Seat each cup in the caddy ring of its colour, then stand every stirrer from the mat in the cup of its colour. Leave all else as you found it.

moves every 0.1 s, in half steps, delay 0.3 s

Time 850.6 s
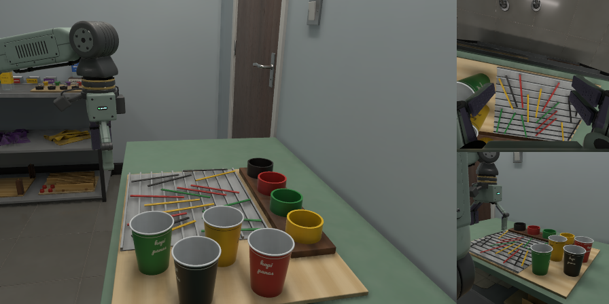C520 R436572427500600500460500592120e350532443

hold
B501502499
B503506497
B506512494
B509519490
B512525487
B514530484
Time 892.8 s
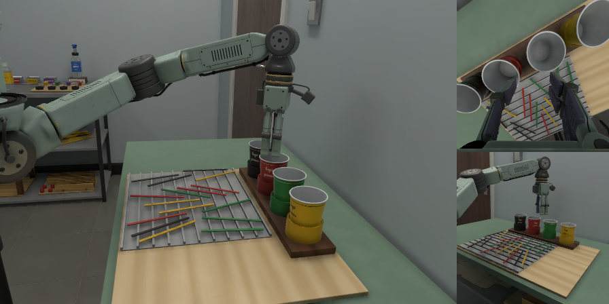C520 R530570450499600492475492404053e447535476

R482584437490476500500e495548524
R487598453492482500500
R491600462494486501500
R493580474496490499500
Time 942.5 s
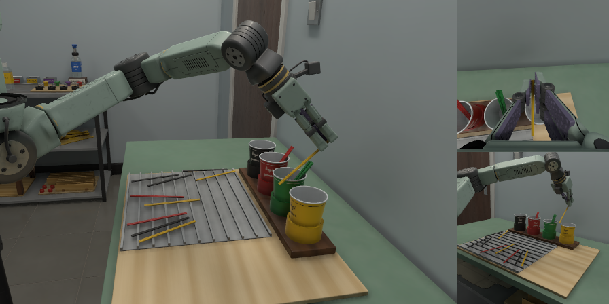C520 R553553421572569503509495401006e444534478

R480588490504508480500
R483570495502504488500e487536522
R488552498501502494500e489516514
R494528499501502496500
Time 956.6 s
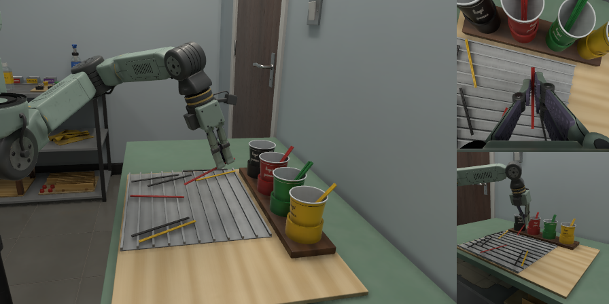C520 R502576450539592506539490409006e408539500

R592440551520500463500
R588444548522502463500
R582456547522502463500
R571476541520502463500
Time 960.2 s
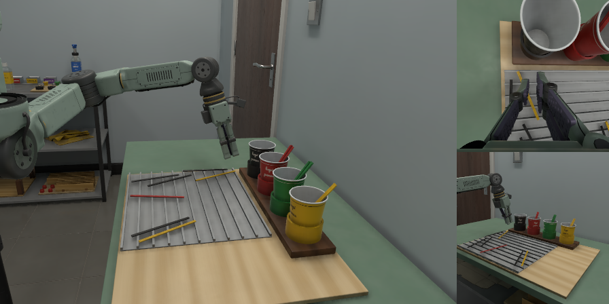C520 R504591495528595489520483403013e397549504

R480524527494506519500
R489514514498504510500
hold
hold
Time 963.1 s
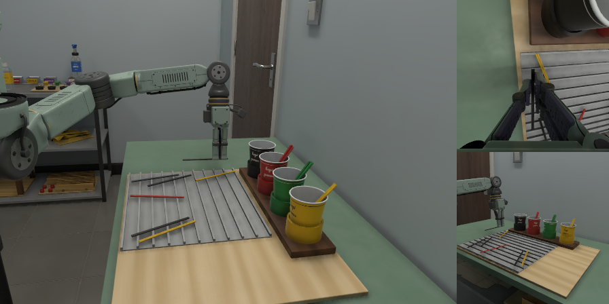C520 R497596504504598480518480404006e407550503

R550442506512486470500
R554438505515484466500
R555436501515484466500
R551436498515484466500
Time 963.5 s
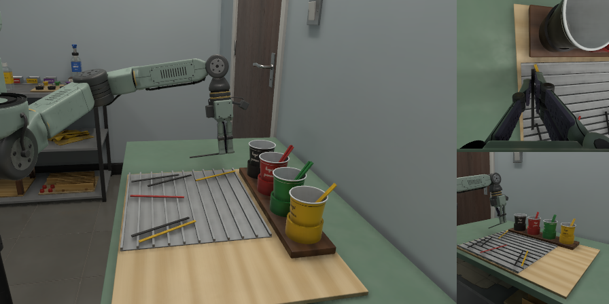C520 R503590505516597484521481404006e406548503

R549438498517484467500
R547440497517484465500
R546440493517486465500
R547440491519486465500
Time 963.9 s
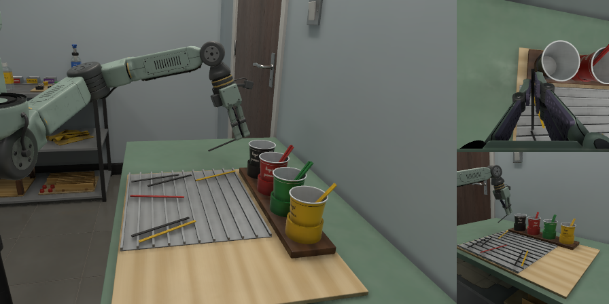C520 R514576505540592498528486405006e403544502

R545442491519486467500
R543446488520488469500
R544448486521488467500
R538464483521488467500
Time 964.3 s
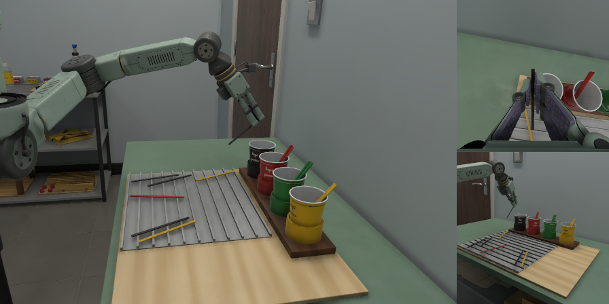C520 R524564503560579515535491407006e400539501

R530484482521488467500
R514528480520490469500e494526509
R500570482520490473500
R488592487514492478500
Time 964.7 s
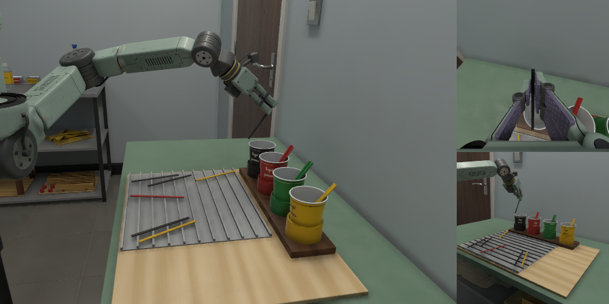C520 R532555500574560531542496409006e400535500

R484592487511494484500
R485570491508496489500
R489550494505498493500
R494526499
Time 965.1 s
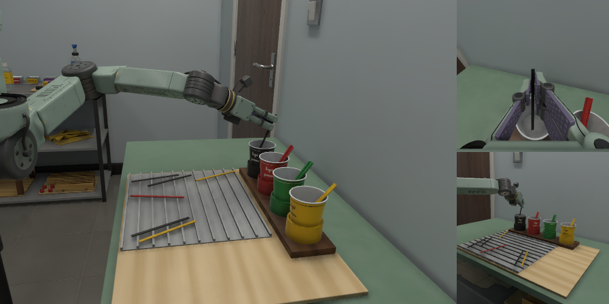C520 R532569497580542542547499412006e399544503

R498510500502500500507
hold
hold
hold
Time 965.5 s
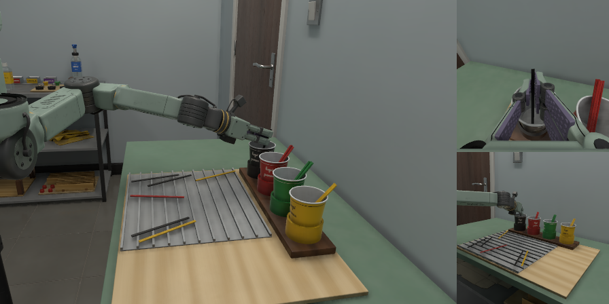C520 R530578496581537545548500412006e397554505

hold
R500500500
Re498492500
hold
hold
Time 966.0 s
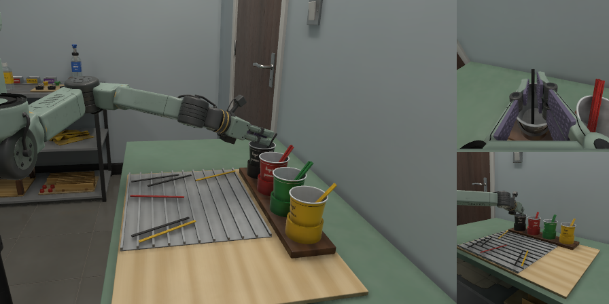C520 R530578496581537545548500412013e398554505

R488496498495500505500
R476490495489498512500
R461482490486498520500
R452478486480498527500
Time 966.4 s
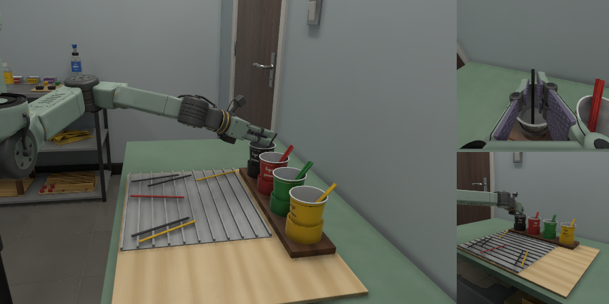C520 R530578496581538545548500412013e398553505

R444474485478498530500
R444474485478498530500
R447482489478498530500
R453490493476500530500
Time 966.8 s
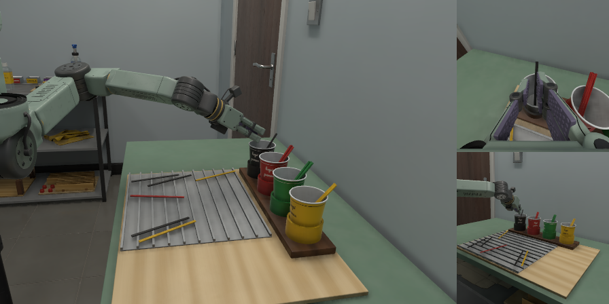C520 R521574494574554540550497413013e393544504

R462504497476500530500
R471518502476500530500
R482534509475500532500
R487544516476500530500
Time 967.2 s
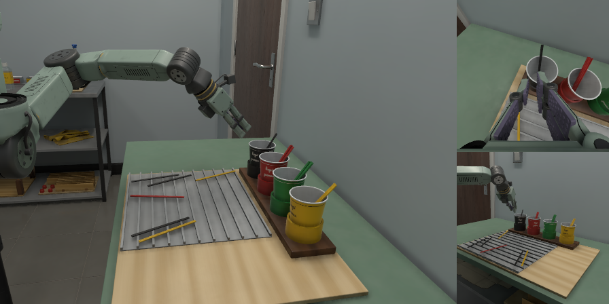C520 R511571491560574530551494414013e389536501

R494554519476500530500
R498558520476500530500
R500562520476500530500
R500564522476502528500
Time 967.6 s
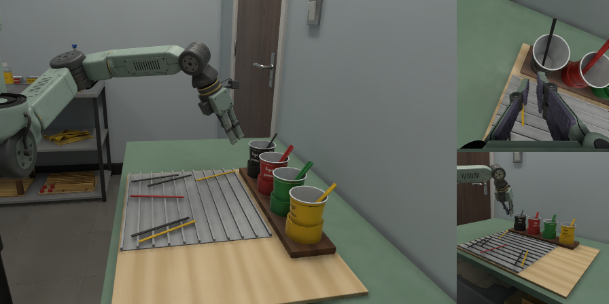C520 R507578493542589516553490416013e393537501

R500562522478502526500
R498560522478502526500
R499548516482502521500
R500534512487500516500
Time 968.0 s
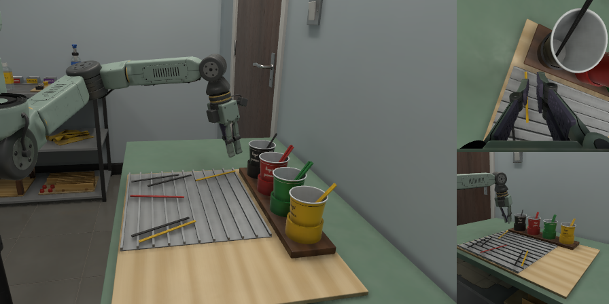C520 R507591498523597499554486417013e402543502

R501516506
hold
hold
R500498500500500500500
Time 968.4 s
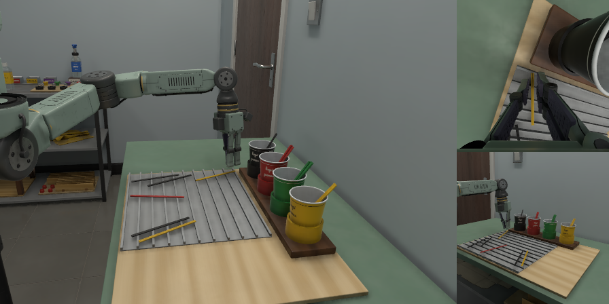C520 R507600501509599487556484418013e411549501

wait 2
R500510498
R501522496
R501528496
R502526498
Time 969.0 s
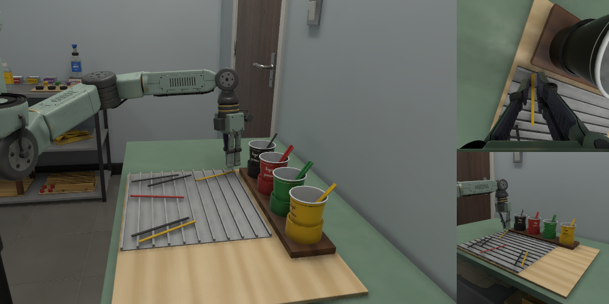C520 R507600501509599487556484418013e412549501

R502516498
hold
hold
R500500500500500500495
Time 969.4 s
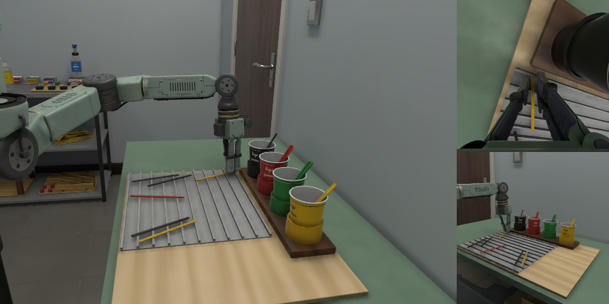C520 R507604500509599487556484418013e412551502

hold
hold
hold
R500496500
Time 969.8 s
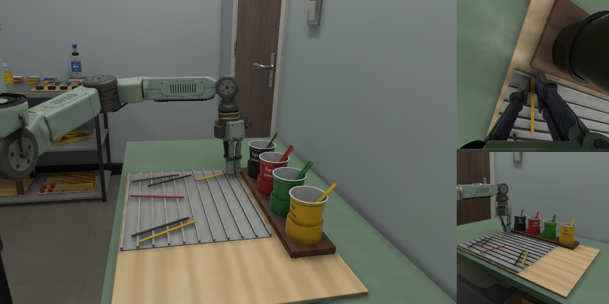C520 R507605500509599487556484418012e412552502

R500480500
R500464500
R500458500
R500460500
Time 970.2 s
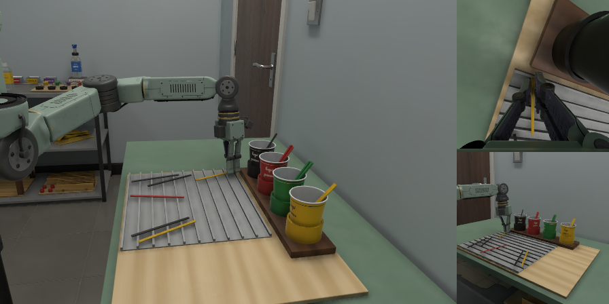C520 R507605500509599487556484418007e412552502

R500476500
R500490500
hold
hold
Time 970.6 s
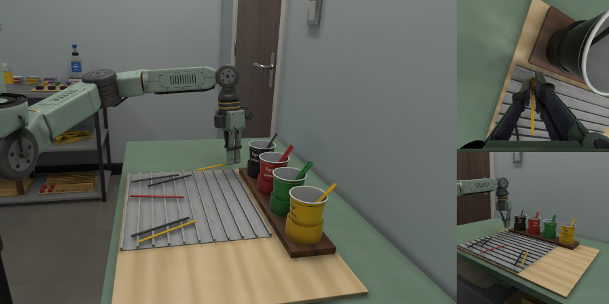C520 R507597500509599487556484418007e412548501

R499486484505502497500
R499470463508504491500
R502452439513508484500
R505442422516510479500
R516436409517512477500
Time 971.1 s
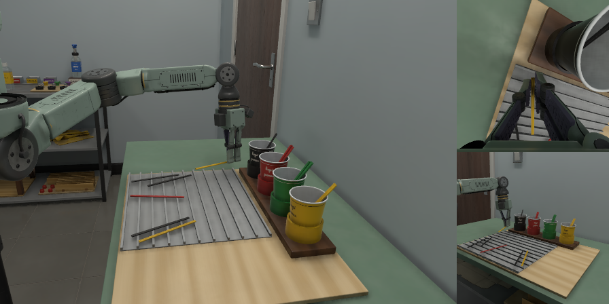C520 R507596499509599488555485418007e412547501

R524436409517512477500
R534440411514512478500
R544444413514512478500
R554446413513512478500e548496485
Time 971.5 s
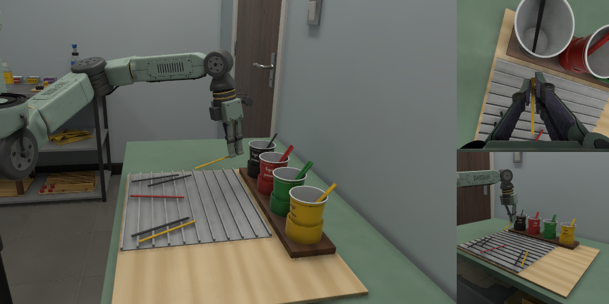C520 R508584484523597498548487413007e407539500

R561450416511512478500e558504483
R571456420510510480500e564500476
R574458425510510480500e571506471
R577458421510510480500e574508468
